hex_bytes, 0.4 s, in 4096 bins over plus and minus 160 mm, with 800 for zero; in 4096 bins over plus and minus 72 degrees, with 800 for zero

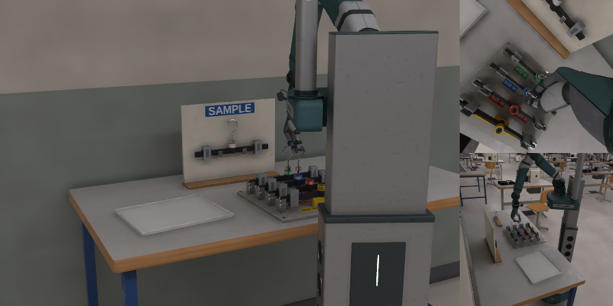R 225 421 1840, 23 80 -55, -31 60 74, 0, tips 17 42 123, 21 53 125, 5 50 122. Base. Camera 593, 0 23 97, 100 1 0

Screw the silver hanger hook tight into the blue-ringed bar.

7F8839850800807808FFF800800800800800800800800800800800800
